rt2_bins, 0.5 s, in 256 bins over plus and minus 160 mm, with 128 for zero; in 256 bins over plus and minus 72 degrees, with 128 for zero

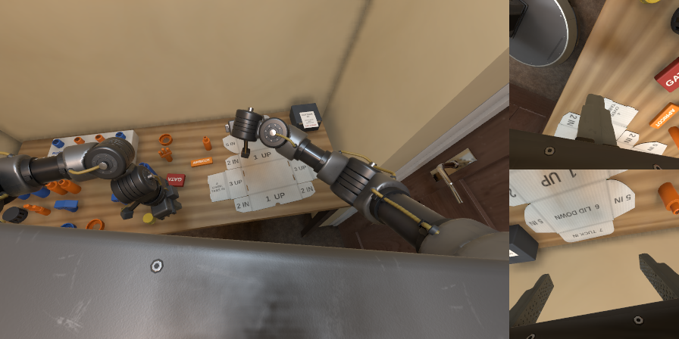R 612 67 227, 64 8 -77, -22 97 -8, 110. L 318 271 161, 8 -16 -98, 89 46 0, 0. Base. Head 4 62. Camera 114 5 833, 47 3 -88, 7 -100 0

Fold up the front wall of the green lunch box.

0 108 90 61 131 152 144 0 128 128 128 128 128 128 255 128 128 128 128 128
